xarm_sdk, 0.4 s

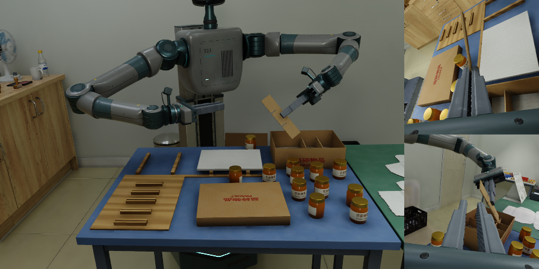R 465 -178 250, 0 100 0, 100 0 0, 16. L 542 60 194, 0 -89 -46, -84 26 -49, 2. Base. Camera 1588 -748 603, -86 38 -35, 42 91 -5
right.set_servo_cartesian([464.5, -177.7, 250.2, 126.2, -89.7, 143.5])
right.set_gripper_position(108)
left.set_servo_cartesian([541.9, 59.7, 194.4, -133.5, -47.8, -145.0])
left.set_gripper_position(13)
base.move(0.0, 0.0, 0.0)

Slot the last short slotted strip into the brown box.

right.set_servo_cartesian([464.1, -178.2, 250.3, 132.8, -89.7, 137.1])
left.set_servo_cartesian([540.5, 66.7, 183.2, -139.2, -29.3, -150.6])
left.set_gripper_position(0)
base.move(0.0, 0.1, 0.0)
